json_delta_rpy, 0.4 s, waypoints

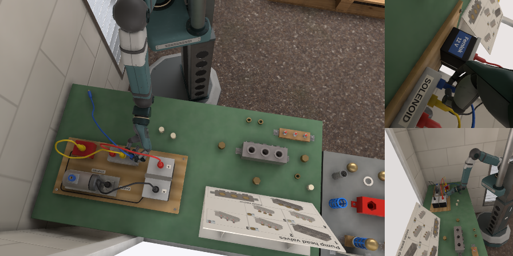R 303 584 76, 80 50 -33, -51 86 3, 0, tips 15 35 106, 19 56 108, 7 44 63. Base. Camera 127 849 1174, -7 -29 -96, -97 23 1

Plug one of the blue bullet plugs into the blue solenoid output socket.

{"arm": {"position": {"x": 0.9, "y": 0.0, "z": 4.2}, "rotation": {"roll": -0.5, "pitch": -0.1, "yaw": 0.1}, "thumb": {"thumb_x": 5.1, "thumb_y": 19.2, "thumb_z": -12.5}, "index": {"index_x": 4.2, "index_y": -19.7, "index_z": -13.3}, "middle": {"middle_x": 0.0, "middle_y": 0.1, "middle_z": 0.0}}, "base": {"forward": 0.1, "left": 0.0, "turn_left": 0.0}}
